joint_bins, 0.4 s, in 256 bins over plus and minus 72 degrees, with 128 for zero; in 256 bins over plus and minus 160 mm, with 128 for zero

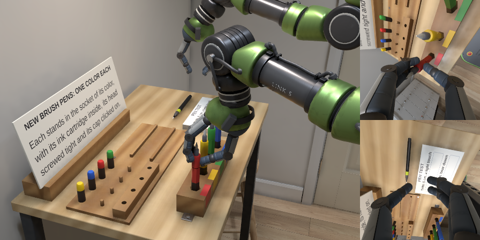R joints 19 2 99 23 -68 144, 525 -332 139, 0 1 -100, -97 -25 0, 30, tips 0 -24 145, 12 23 147, -12 23 146. L joints -28 -13 112 7 -107 41, 391 88 118, 48 9 -87, -86 -18 -49, 8, tips 0 14 144, 12 -9 146, -12 -13 146. Torso joints 822. Base. Camera 193 777 585, 29 -83 -47, -94 -33 1

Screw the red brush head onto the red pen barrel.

128 128 128 128 128 128 61 128 128 128 128 128 128 128 128 128 143 128 128 109 127 24 0 128 130 130 128 128 129 128 126 129 128 128 128 128
